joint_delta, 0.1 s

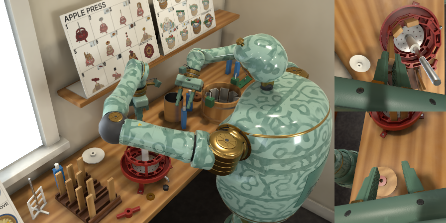R joints 91 46 -87 103 -82 75 -77, 442 -86 184, -17 64 -75, 96 27 1, 41. L joints 107 35 -91 100 -119 115 -93, 476 150 231, 0 0 -100, -87 50 0, 9. Torso joints 348. Base. Camera -287 916 1057, 51 -63 -59, -77 -63 1

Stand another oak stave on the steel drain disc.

L496500499502498496503491 B500500500
